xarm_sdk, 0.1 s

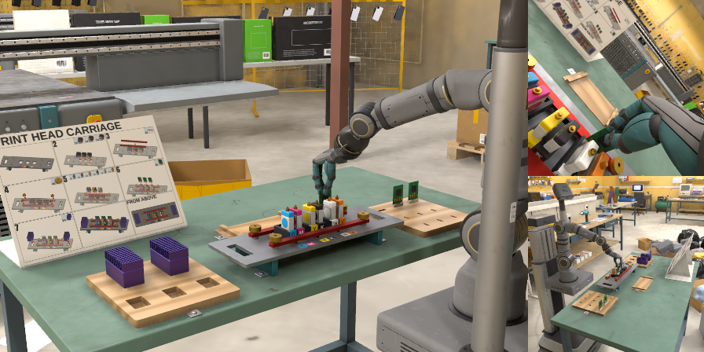R 469 77 949, 10 -2 -100, 99 7 9, 0, tips 12 35 104, 19 44 105, 4 44 105. Base. Camera -693 1029 1390, 80 -54 -26, -56 -83 -1
arm.set_servo_cartesian([468.9, 76.7, 949.1, 174.6, 1.7, 93.7])
arm.set_gripper_position(0)
arm.move_thumb(12.0, 34.8, 103.9)
arm.move_index(18.7, 44.3, 105.1)
arm.move_middle(4.3, 43.9, 104.7)
base.move(0.0, 0.0, 0.0)

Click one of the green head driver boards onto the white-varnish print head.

arm.set_servo_cartesian([468.8, 76.3, 943.0, 174.6, 1.7, 93.7])
arm.move_thumb(16.2, 67.8, 83.9)
arm.move_index(14.8, 25.5, 95.3)
arm.move_middle(3.3, 28.0, 94.9)
base.move(-0.2, 0.0, 0.0)
